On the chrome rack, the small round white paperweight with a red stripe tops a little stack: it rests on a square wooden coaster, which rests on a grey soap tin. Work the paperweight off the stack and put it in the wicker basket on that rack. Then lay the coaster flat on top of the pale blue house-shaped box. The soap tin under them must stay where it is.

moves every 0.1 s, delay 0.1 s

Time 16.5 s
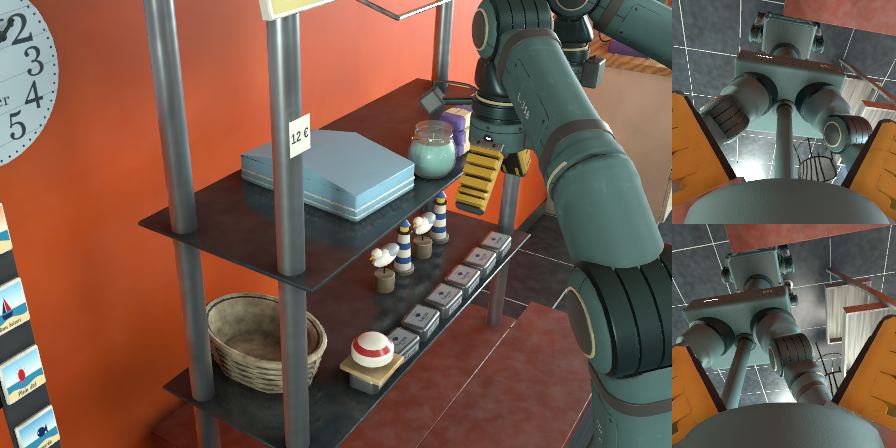C529 R579598501500600500558500581087e649590476 L546598446500600500558500582087e560589373

hold
R500502500 L500502500
R500506500e500506500 L500506500e500506500
R500513500e500514500 L500513500e500514501
R500519500e500521500 L500519500e500521501
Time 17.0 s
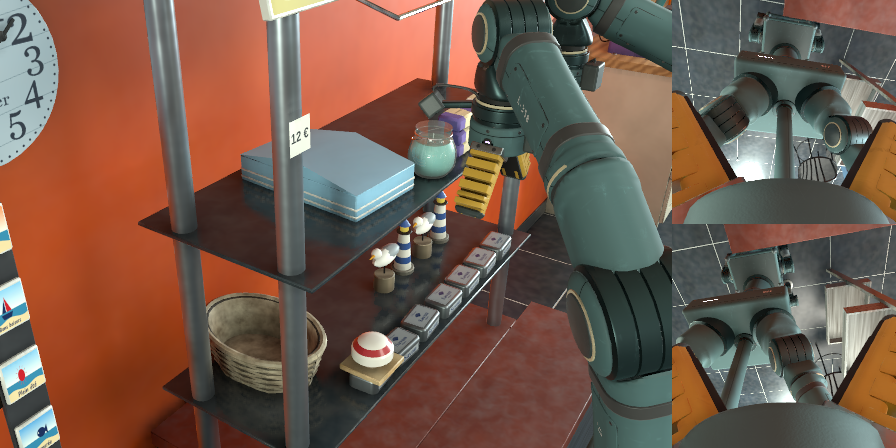C529 R580599501500600500558500582087e649591476 L546599446500600500558500582087e560590373

R500524500e501522499 L500524500e500522499
R500527500e502522498 L500528500e500522497
R500526500e502522499 L500526500e500522498
R500522500e500522500 L500522500e500522500
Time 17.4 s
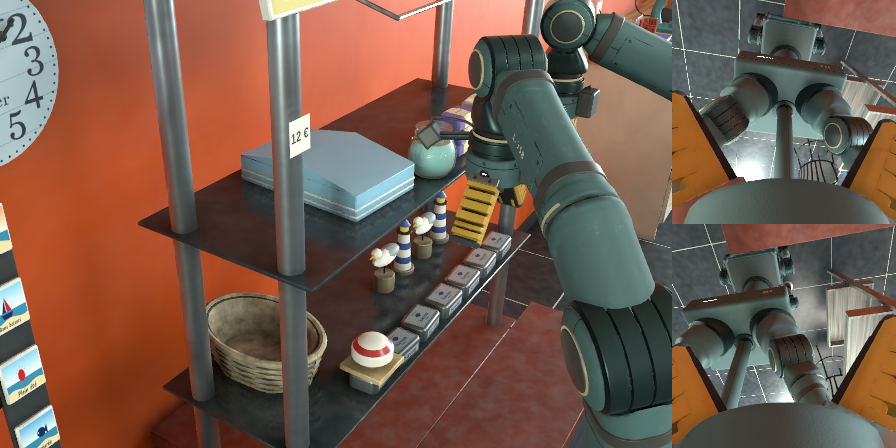C529 R580610501500600500558500582087e650599475 L546610446500600500558500582087e560598372

R500521500e500522500 L500520500e500522501
R500521500e500522500 L500521500e500522500
R500522500e500522500 L500522500e500522500
R500523500e500522500 L500523500e500522499
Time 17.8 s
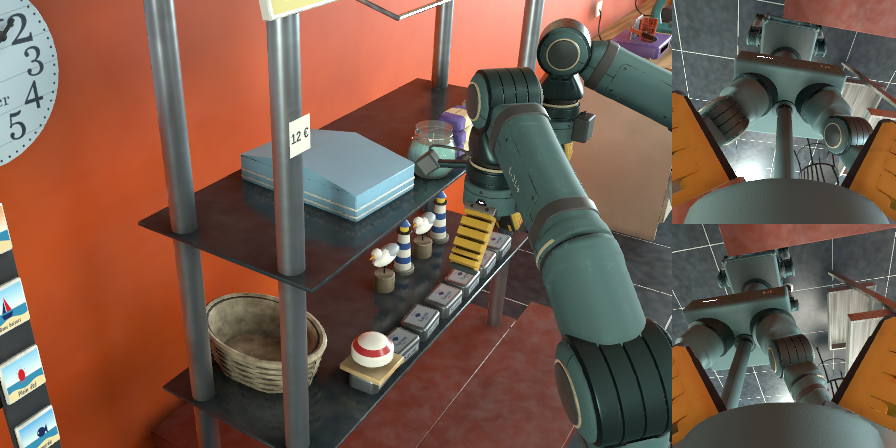C529 R579619501500600500558500581087e650609475 L546619446500600500558500582087e560608372

R500522500e500522500 L500522500e500522500
R500522500e500522500 L500522500e500522500
R500520500e499522501 L500520500e500522501
R500522500e500522500 L500522500e500522500
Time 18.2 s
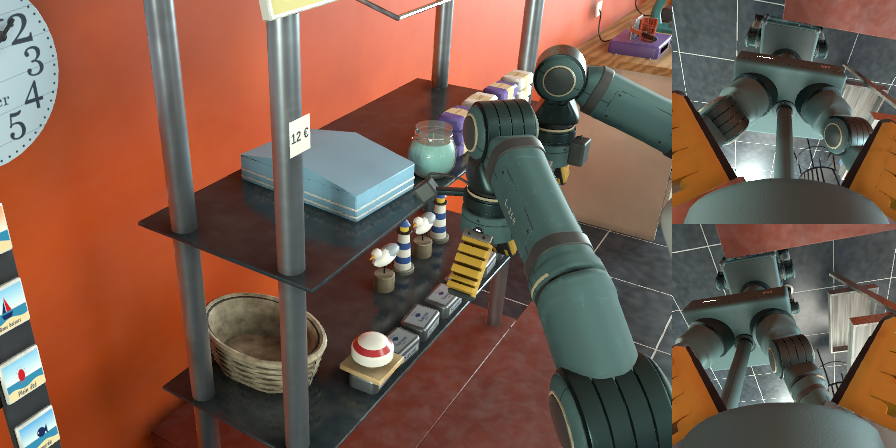C529 R579628501500600500558500581087e650618475 L546628446500600500558500582087e560617372

R500522500e500522500 L500522500e500522500
R500519500e499521501 L500519500e500521501
R500514500e497521503 L500514500e500521503
R500508500e497514502 L500508500e500514503
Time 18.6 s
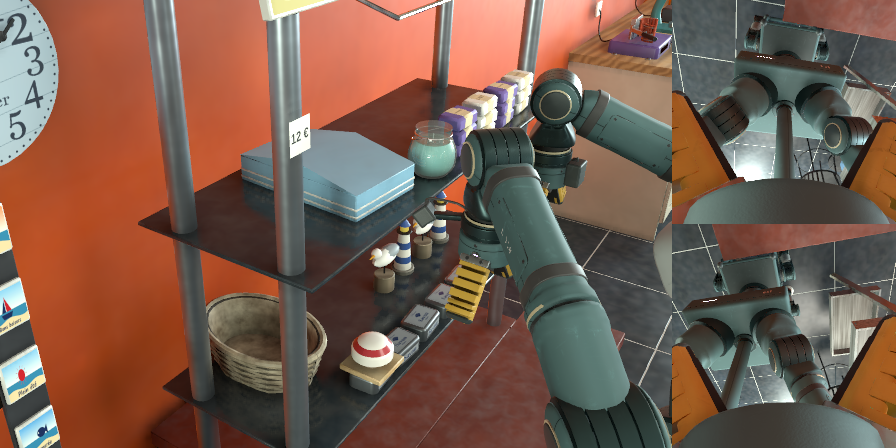C529 R580636500500600500558500581087e650627475 L546636446500600500558500582087e560626372

hold
hold
hold
hold
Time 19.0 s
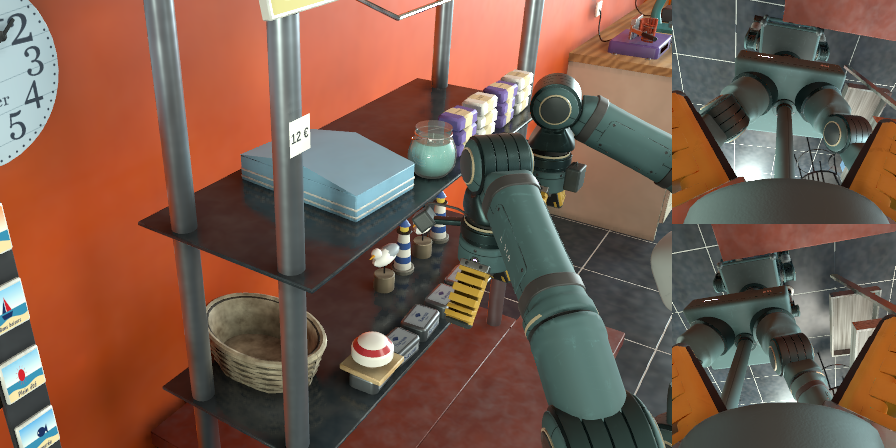C529 R580637500500600500558500581087e649630476 L547637446500600500558500582087e560629373

R498503501
R492510504501497503500
R484520507502493506500
R475529510502490509500
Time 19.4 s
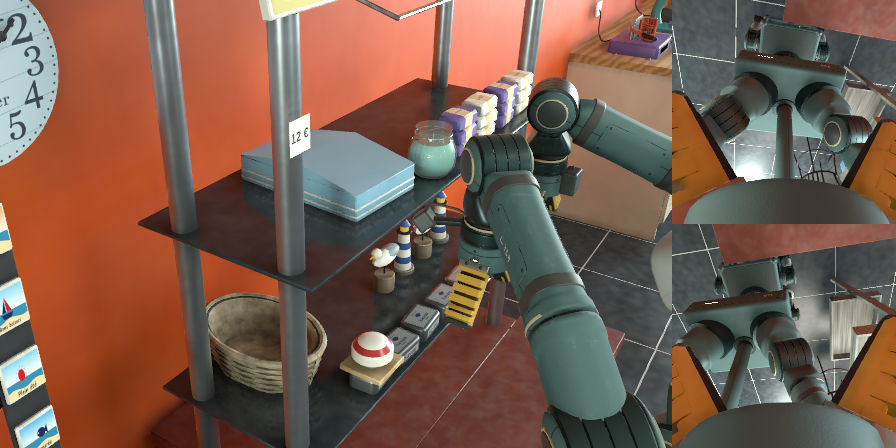C529 R577640502497600501556501583087e649630476 L546637446500600500558500582087e560629373

R469536513503488511500
R466540514503487512500
R466540514504487513500
R466540514504487513500
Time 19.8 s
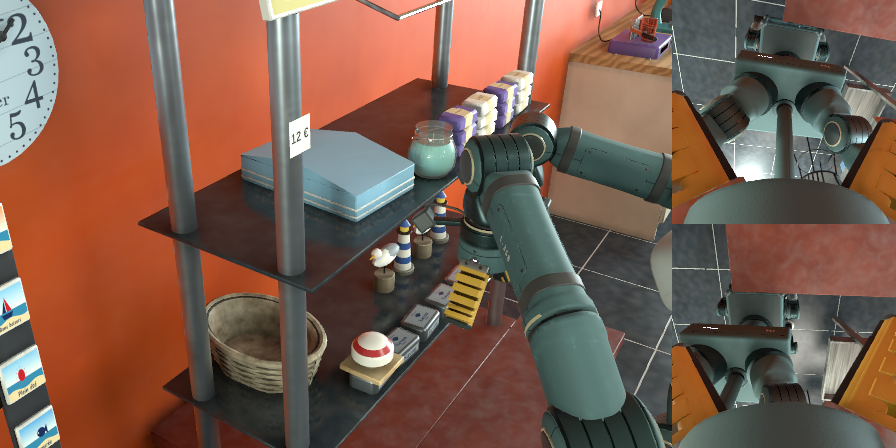C529 R565655507483598503540504591087e649630476 L546638446500600500558500582087e560629373

R467539514503487513500
R466540514503487513500
R465541515504487513500
R466540514504487513500
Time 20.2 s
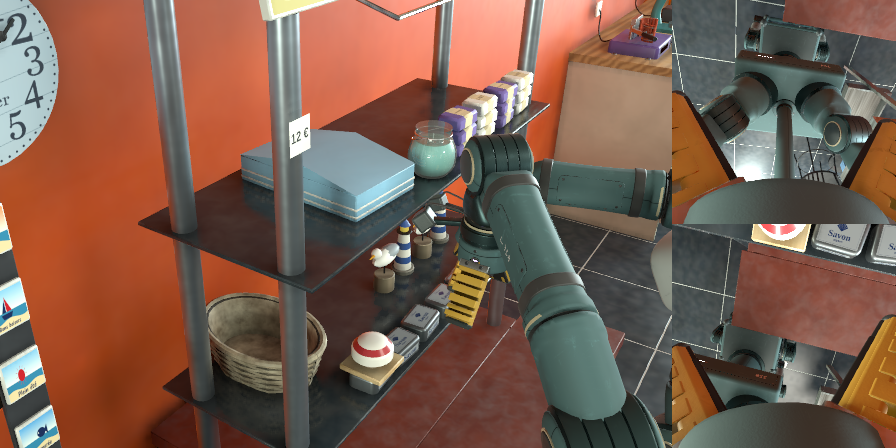C529 R551671513465594503522505597087e647631479 L546638446500600500558500582087e560629373

R466539514504487513500
R466540513503488512500
R466541512503489511500
R468541509502491509500
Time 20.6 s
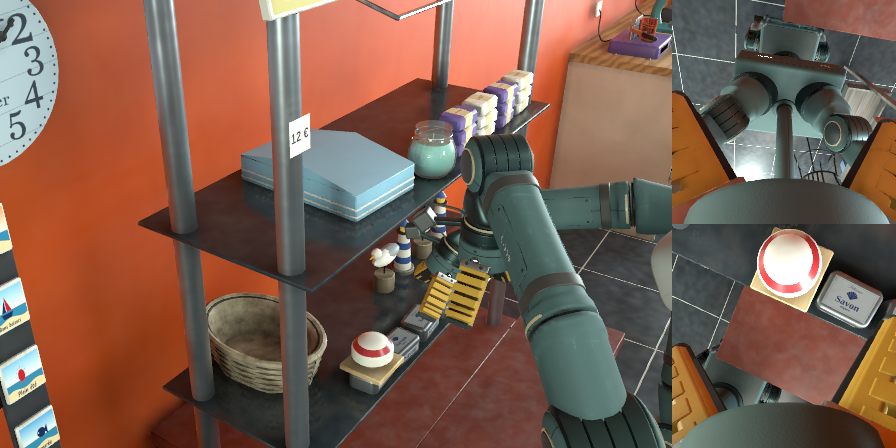C529 R537688518450587500503503600087e640632487 L547638446500600500558500582087e560629373

R470539506502494506500
R477532502501497503500
R483523500
R491512500500499501500
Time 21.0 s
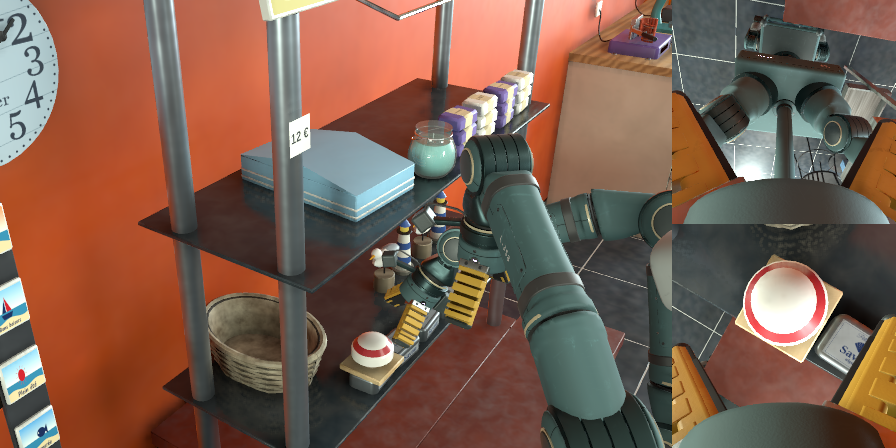C529 R526702520444583497496500600087e631636496 L546638446500600500558500582087e560629373

hold
hold
hold
R497503499500500497500
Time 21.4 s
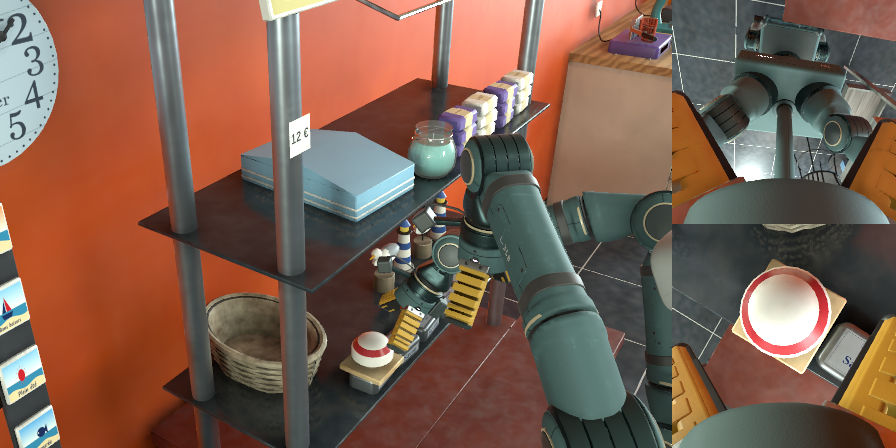C529 R525704521444582497495500600087e628637498 L546638446500600500558500582087e560629373

R493507500501500493500
R489512500501501489500
R487515500501501487500
R486519499501500488500
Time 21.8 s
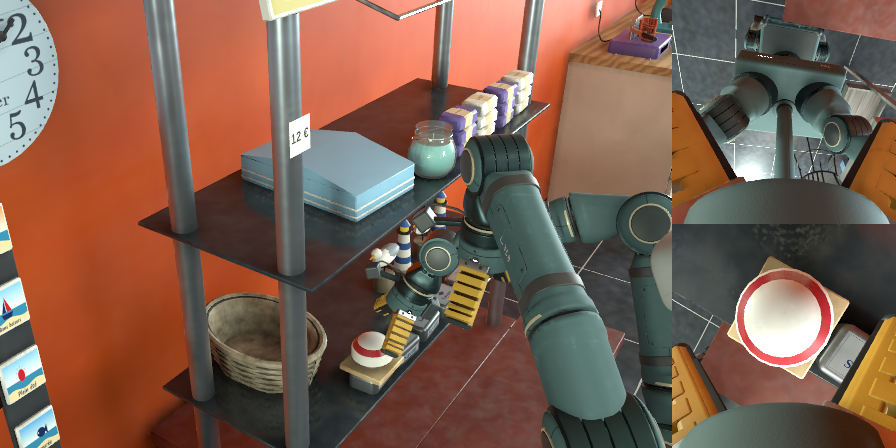C529 R522708520453588498496500600087e624638499 L546638446500600500558500582087e560629373

R487521499501500492500
R490520499
R493516499500500499500
R496510500
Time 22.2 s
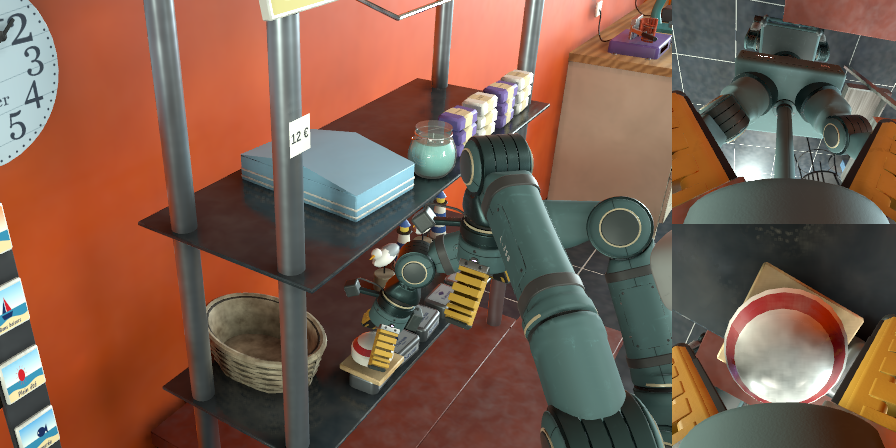C529 R517716520462592498496500600087e613642503 L546638446500600500558500582087e560629373

hold
hold
R501499500500500500469
hold
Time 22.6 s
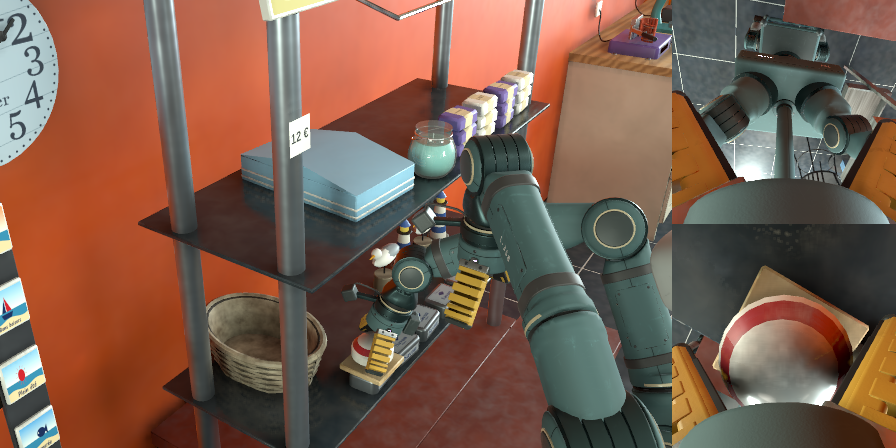C529 R516717520462592498495500600087e612643503 L546638446500600500558500582087e560629373

R500500500
hold
hold
hold
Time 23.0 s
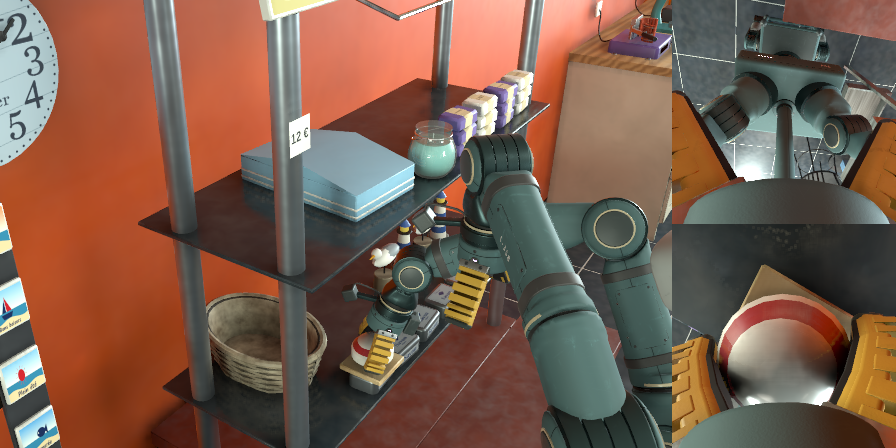C529 R516717520462593498495500600073e612643503 L546638446500600500558500582087e560629373

hold
hold
R500490500500500505500
R499480500499500510500
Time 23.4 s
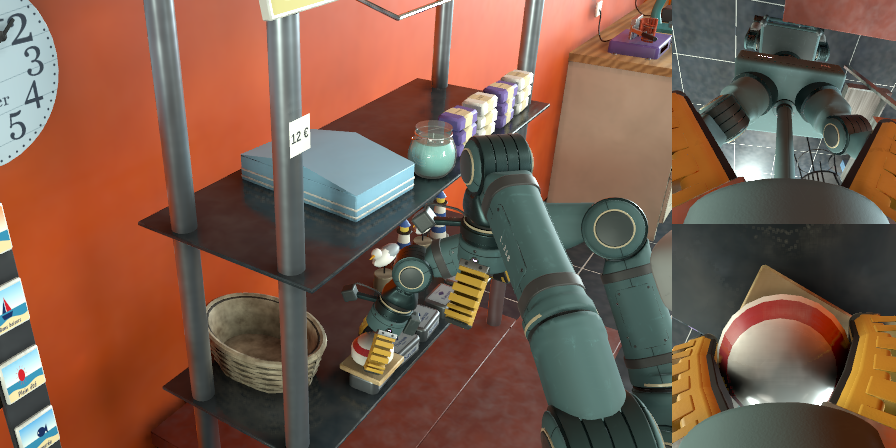C529 R516717520462592498495500600072e612643503 L546638446500600500558500582087e560629373

R499471500499499515500
R494467502499498517500
R482471505498495516500
R467479508498490514500
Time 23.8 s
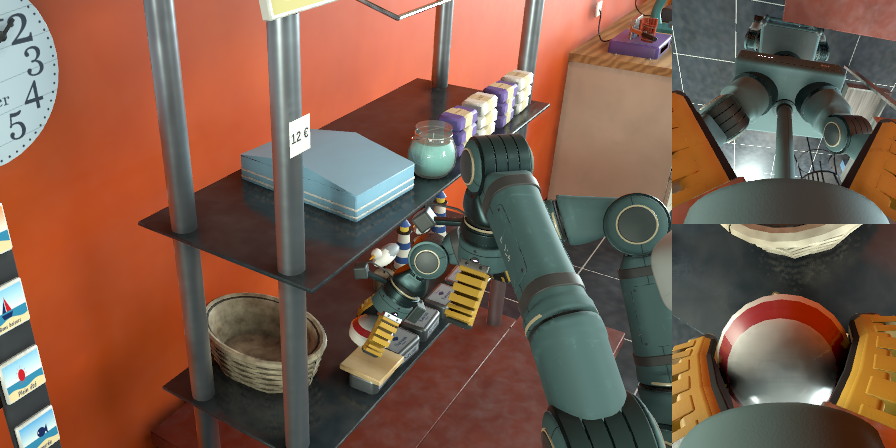C529 R514705521443582496493500600072e619640502 L547638446500600500558500582087e560629373

R455490512498486510500
R449496514498485507500
R446499514498484506500
R447499513498484506500
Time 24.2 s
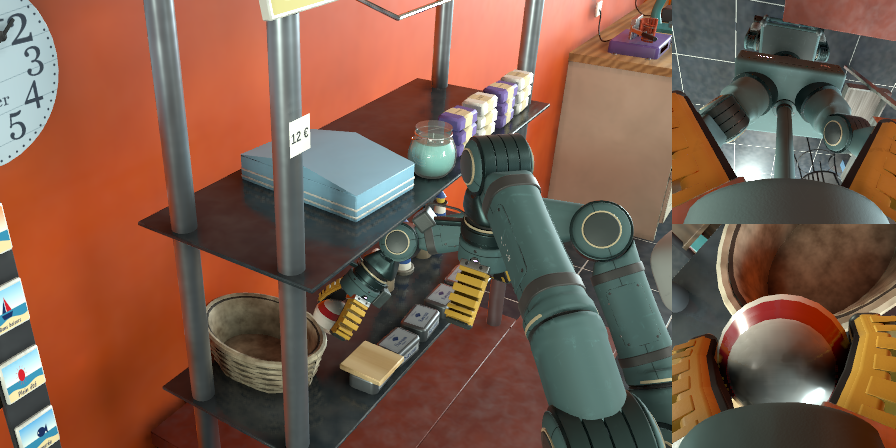C529 R496701526435574482474501597072e610649512 L546638446500600500558500582087e560629373

R449500513498485506500
R452500512499486505500
R461500510499489504500
R471499507499492503500
